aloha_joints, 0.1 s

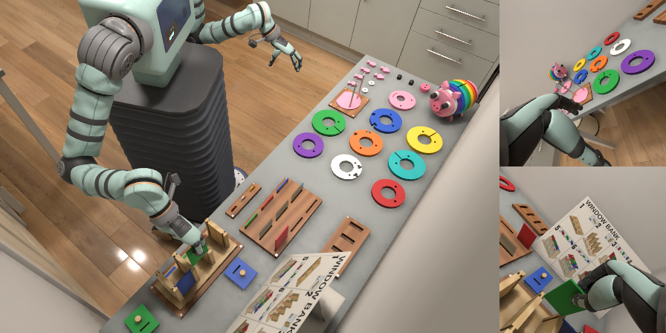R joints -18 34 36 124 67 -96 39, 293 -522 194, 2 -2 -100, 92 -39 3, 0, tips 13 34 105, 18 46 105, 4 46 106. L joints -8 6 -8 135 33 -106 41, 341 216 139, 0 0 -100, -100 0 0, 81, tips 13 10 103, 18 -89 104, 3 -90 105. Torso joints 341. Base. Camera 535 -814 1023, -18 54 -82, 96 28 -3
[-0.143, 0.099, -0.132, 2.352, 0.583, -1.845, 0.715, 1.00, 0.013, 0.010, 0.103, 0.018, -0.089, 0.104, 0.003, -0.090, 0.105, -0.313, 0.594, 0.635, 2.158, 1.173, -1.678, 0.683, 0.00, 0.013, 0.034, 0.105, 0.018, 0.046, 0.105, 0.004, 0.046, 0.106, 0.341, 0.000, 0.000, 0.000]

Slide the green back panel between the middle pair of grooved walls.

[-0.143, 0.099, -0.132, 2.352, 0.583, -1.845, 0.715, 1.00, 0.013, 0.010, 0.103, 0.018, -0.089, 0.104, 0.003, -0.090, 0.105, -0.310, 0.586, 0.636, 2.154, 1.176, -1.685, 0.659, 0.00, 0.013, 0.044, 0.101, 0.017, 0.040, 0.103, 0.004, 0.041, 0.104, 0.341, 0.000, 0.000, 0.000]
